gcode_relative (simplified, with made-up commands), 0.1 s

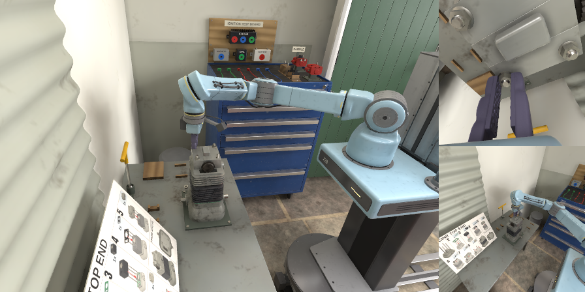R 670 -77 253, 0 0 -100, 28 96 0, 12. Camera 746 663 691, -18 -84 -51, -98 18 5

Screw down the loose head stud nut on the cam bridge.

G91 G1 X0.5 Y-0.1 Z0.0 A0.0 B0.0 C-5.4 S0.0
